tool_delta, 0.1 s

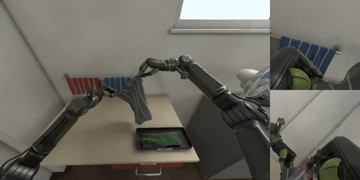R 31 212 445, -70 70 12, -71 -70 -7, 0, tips 14 43 124, 24 53 126, 4 44 124, -13 47 122, -27 49 109. L -120 339 459, 77 48 42, 33 26 -91, 0, tips 13 -42 124, 22 -49 125, 2 -47 125, -13 -47 122, -28 -49 109. Base. Head 0 34. Camera 1379, 0 57 82, 100 0 0

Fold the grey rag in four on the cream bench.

R500498502502498498500t504527486i496481492m500495496r500501500 L504493482500489509500t505472486i497517493m502508496r500500500l500499500 B500500500
